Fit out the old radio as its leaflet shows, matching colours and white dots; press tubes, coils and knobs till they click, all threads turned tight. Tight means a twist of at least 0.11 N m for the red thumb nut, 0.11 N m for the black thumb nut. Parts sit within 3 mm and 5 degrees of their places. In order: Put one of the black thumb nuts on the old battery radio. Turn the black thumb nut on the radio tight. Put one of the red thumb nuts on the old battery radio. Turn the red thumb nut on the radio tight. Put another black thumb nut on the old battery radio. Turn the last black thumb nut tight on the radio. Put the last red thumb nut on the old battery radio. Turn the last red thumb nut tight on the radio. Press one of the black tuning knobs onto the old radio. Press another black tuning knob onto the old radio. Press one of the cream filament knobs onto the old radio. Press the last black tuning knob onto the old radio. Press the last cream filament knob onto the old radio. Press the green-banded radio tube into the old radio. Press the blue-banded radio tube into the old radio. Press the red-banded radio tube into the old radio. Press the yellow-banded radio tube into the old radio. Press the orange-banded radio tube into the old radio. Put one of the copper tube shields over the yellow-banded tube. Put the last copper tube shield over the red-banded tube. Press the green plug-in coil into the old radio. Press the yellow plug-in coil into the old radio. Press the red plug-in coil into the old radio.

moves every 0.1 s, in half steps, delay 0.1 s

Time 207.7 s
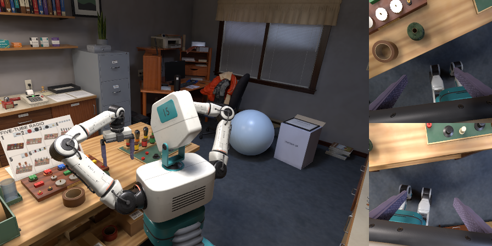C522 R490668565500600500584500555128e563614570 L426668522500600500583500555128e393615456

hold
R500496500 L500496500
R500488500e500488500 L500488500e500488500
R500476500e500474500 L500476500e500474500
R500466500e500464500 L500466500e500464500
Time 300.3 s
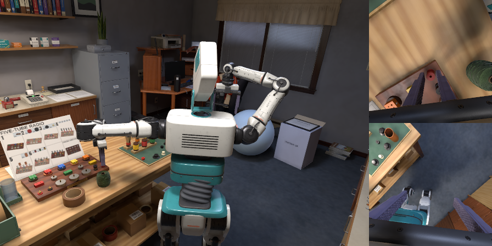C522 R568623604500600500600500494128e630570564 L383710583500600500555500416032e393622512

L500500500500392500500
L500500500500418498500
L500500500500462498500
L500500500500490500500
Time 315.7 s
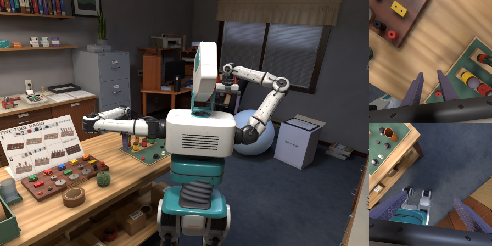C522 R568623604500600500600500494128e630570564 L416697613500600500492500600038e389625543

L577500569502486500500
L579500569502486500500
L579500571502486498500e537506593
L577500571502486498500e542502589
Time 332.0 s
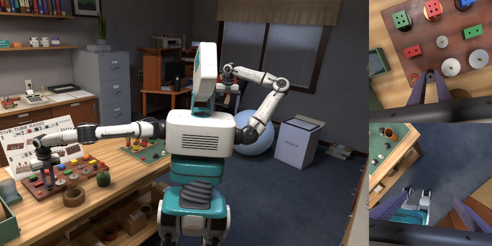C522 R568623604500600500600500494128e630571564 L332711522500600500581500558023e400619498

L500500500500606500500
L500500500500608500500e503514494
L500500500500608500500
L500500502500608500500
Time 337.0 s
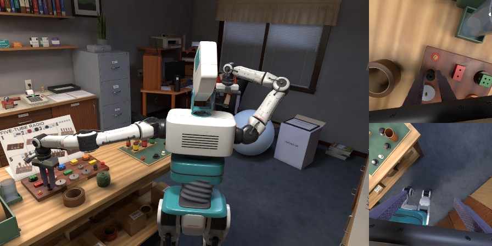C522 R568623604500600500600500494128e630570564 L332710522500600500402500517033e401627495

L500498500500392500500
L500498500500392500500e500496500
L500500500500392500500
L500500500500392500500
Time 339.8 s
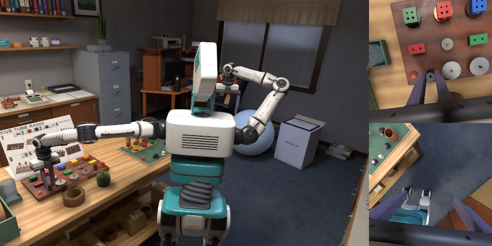C522 R568623604500600500600500494128e630571564 L332710522500600500564500577023e400619498

hold
L500500500500526500495e502508496
L500500500500568500500
L500500500500598500500
L500500500500606500500e503514494
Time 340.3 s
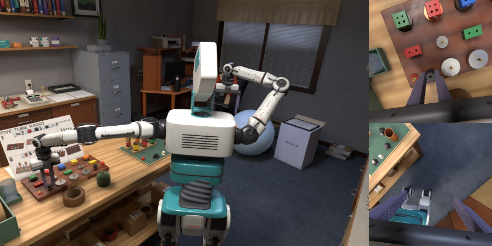C522 R568623604500600500600500494128e630570564 L332710522500600500581500559023e400620497

L500500502500608500500
L500500502500608500500
L502500502500608500500e502510496
L502500502500608500500
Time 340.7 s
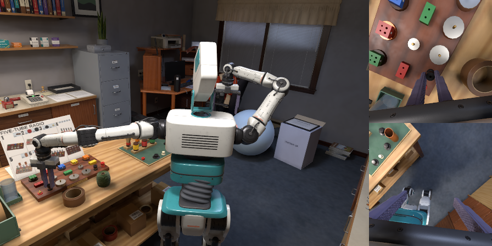C522 R568623604500600500600500494128e630570564 L332710522500600500598500481023e400622497

L502500502500608500500
L502500502500608500500e502512496
L502500500500608500500
L502500500500606500500
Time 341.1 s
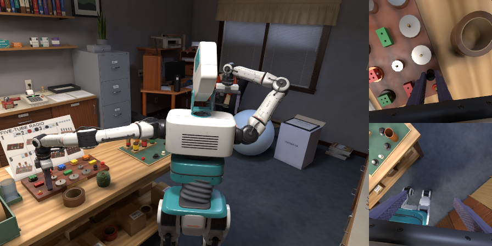C522 R568623604500600500600500494128e630570564 L332711522500600500553500415023e400624496

L502500500500606500500
L502500500500608500500e502506496
L502500500500608500500
L502500500500608500500e502510498
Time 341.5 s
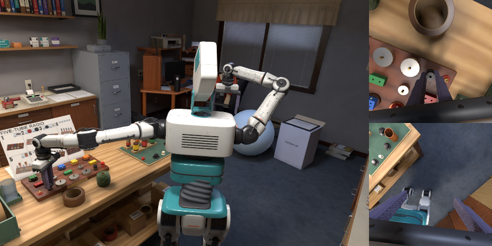C522 R568623604500600500600500494128e630570564 L332711522500600500474500403023e401625496

L502500500500608500500
L502500500498608500500
L502500500498608500500e500506500
L502498498500608500500
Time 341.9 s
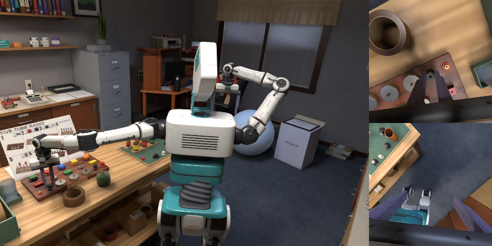C522 R568623604500600500600500494128e630571564 L332711522500600500411500454023e401626495

L502498498500606500500
L502498498500606500500e498504500
L502498498500608500500
L500498500500608500500e500506500
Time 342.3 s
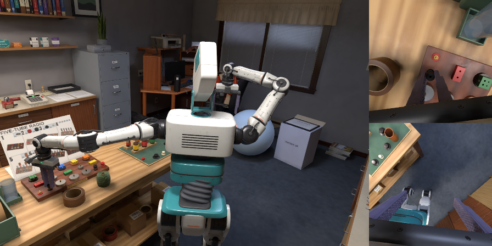C522 R568623604500600500600500494128e630570564 L332711522500600500406500533023e401627495

L500498500498608500500
L500498500500608500500
L500498500500608500500e500508500
L500498500498606500500
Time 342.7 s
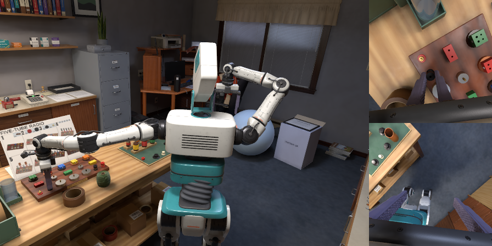C522 R568623604500600500600500494128e630571564 L332711522500600500460500592023e401628495

L500498500500582500500
L500498500500540500500
hold
hold
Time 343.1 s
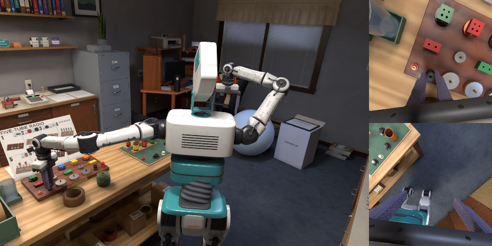C522 R568623604500600500600500494128e630571564 L332711522500600500517500599023e401629495

L500498500500500500510
L500498500500500500509
hold
hold
L500500500500492500500
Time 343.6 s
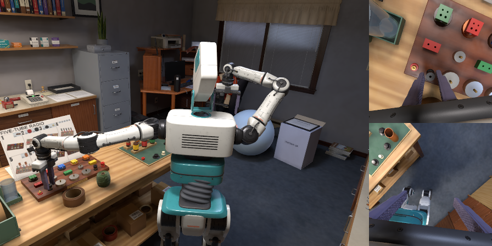C522 R568623604500600500600500494128e630571564 L332710522500600500518500598033e401629495

L500500500500454500500
L500500500500414500500e500498500
L500500500500396500500
L500500500500392500500e500498500
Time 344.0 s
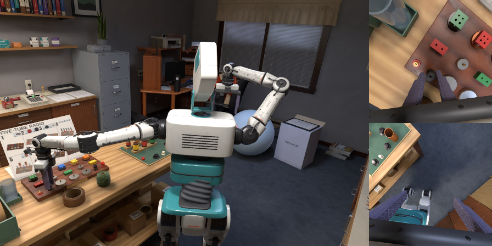C522 R568623604500600500600500494128e630571564 L332710522500600500484500599032e401628495

L500500500500392500500
L500500500500392500500e500502500
L500500500500394500500
L500500500500394500500
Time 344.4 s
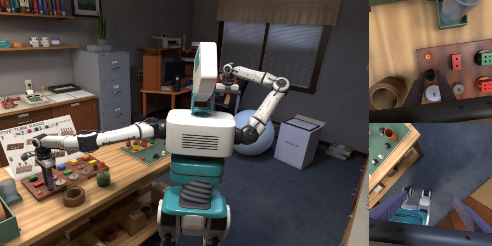C522 R568623604500600500600500494128e630571564 L332710522500600500416500555032e401628495

L500500500500392500500
L500500500500392500500e500502500
L500500500500392500500
L500500500500392500500
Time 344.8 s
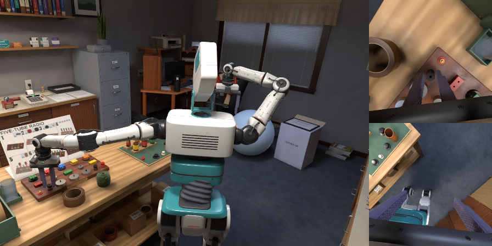C522 R568623604500600500600500494128e630571564 L332710522500600500403500476032e401627495

L500500500500392500500
L500500500500394500500e502496498
L500500500500394500500
L500500500500392500500
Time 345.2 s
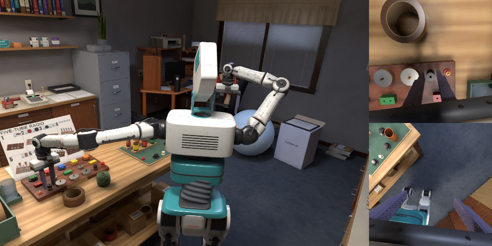C522 R568623604500600500600500494128e630571564 L332710522500600500451500413032e400626496

L500500500500392500500e502496498
L500500500500392500500
L500500500500392500500
L500500500498394500500e498496502
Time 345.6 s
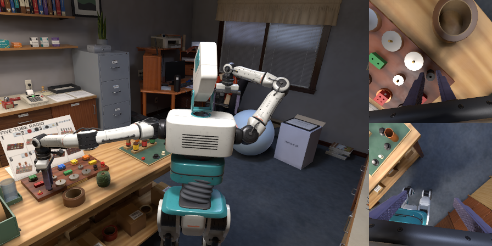C522 R568623604500600500600500494128e630570564 L332710522500600501531500405032e400625496

L500500500498394500500
L500500502500392500500
L500500500500392500500
L500500500500392500500e502496500
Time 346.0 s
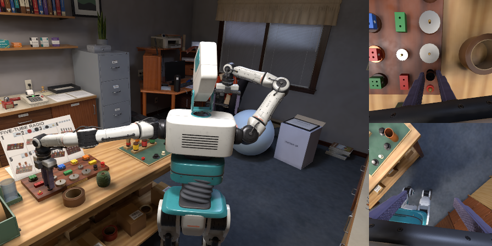C522 R568623604500600500600500494128e630570564 L332710522500600500591500458032e400623496

L500500500500392500500
L500500500500394500500
L500500500500394500500
L502500500500400500500e498494502
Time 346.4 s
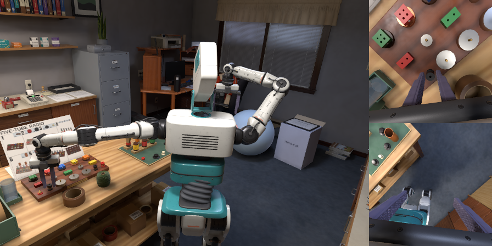C522 R568623604500600500600500494128e630571564 L332710522500600500593500538032e400621497

L500500500500438500500
L500500500500478500500
hold
hold
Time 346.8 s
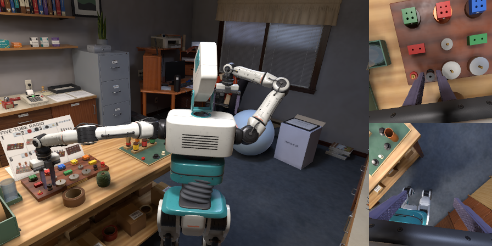C522 R568623604500600500600500494128e630570564 L332710522500600500564500577032e400620498

hold
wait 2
L500502500
hold
hold
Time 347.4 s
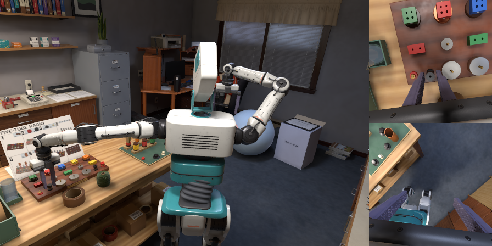C522 R568623604500600500600500494128e630570564 L332711522500600500564500577032e400620498

hold
L500500500500500500487
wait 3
L500500500
hold
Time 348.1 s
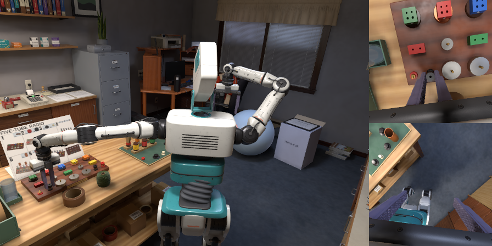C522 R568623604500600500600500494128e630570564 L332711522500600500564500577022e400620498

L500500500500524500500
L500500500500568500500
L500500500500598500500e500512496
L500500500500606500500
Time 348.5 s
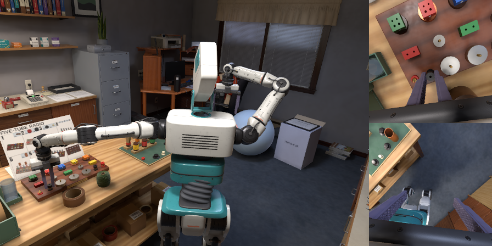C522 R568623604500600500600500494128e630570564 L332711522500600500586500551022e400620497

L500500500500608500500
L500500500500608500500e502510496
L500500500500608500500
L502500500500608500500
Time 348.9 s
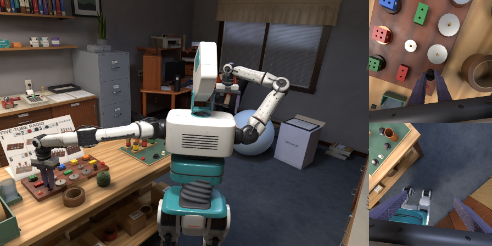C522 R568623604500600500600500494128e630570564 L332711522500600500596500472022e400622496

L502500500500608500500e502510496
L502500500500608498500
L502500500500608498500
L502500500500608500500e502508496
